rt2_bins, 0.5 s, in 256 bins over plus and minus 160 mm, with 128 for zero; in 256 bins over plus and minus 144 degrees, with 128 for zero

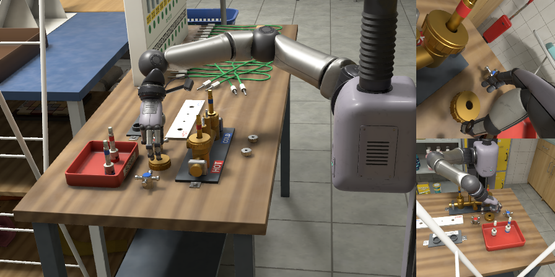R 529 -82 848, 0 0 -100, -5 100 0, 63, tips 12 1 104, 20 76 106, 5 77 105, -9 34 55. Base. Camera 168 1147 1495, 17 -88 -44, -99 -16 -6

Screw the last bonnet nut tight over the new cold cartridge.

0 128 128 119 128 128 157 56 128 128 128 128 128 128 128 128 128 128 128 128 128 128 128
